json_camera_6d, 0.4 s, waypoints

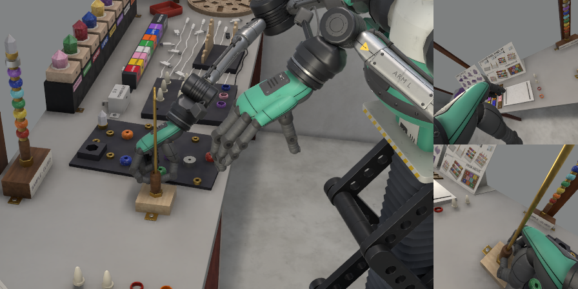R -132 85 1506, 2 98 21, -98 6 -18, 9, tips 18 30 107, 18 62 108, 7 45 63, -11 42 56, -22 41 51. L 59 9 1043, -3 84 55, 97 -10 21, 96, tips 15 12 123, 21 -106 124, 4 -106 125, -13 -107 122, -28 -104 102. Base. Camera 1751, 4 -84 -55
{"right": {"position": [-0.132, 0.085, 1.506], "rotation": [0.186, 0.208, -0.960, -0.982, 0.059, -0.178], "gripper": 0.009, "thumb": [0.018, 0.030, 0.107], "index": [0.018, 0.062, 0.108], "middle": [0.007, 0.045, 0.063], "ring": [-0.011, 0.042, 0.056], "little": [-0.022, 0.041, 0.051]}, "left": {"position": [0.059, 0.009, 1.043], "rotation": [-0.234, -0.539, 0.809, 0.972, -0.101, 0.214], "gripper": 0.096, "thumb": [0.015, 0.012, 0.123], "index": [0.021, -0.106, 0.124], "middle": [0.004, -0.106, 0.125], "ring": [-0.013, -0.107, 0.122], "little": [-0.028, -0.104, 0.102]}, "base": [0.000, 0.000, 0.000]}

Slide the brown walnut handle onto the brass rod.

{"right": {"position": [-0.133, 0.082, 1.510], "rotation": [0.186, 0.208, -0.960, -0.982, 0.059, -0.178], "gripper": 0.012, "thumb": [0.018, 0.027, 0.107], "index": [0.018, 0.065, 0.108], "middle": [0.007, 0.045, 0.063], "ring": [-0.011, 0.043, 0.056], "little": [-0.021, 0.041, 0.051]}, "left": {"position": [0.059, 0.009, 1.043], "rotation": [-0.234, -0.539, 0.809, 0.972, -0.101, 0.214], "gripper": 0.096, "thumb": [0.015, 0.012, 0.123], "index": [0.021, -0.106, 0.124], "middle": [0.004, -0.106, 0.125], "ring": [-0.013, -0.107, 0.122], "little": [-0.028, -0.104, 0.102]}, "base": [0.000, 0.000, 0.000]}
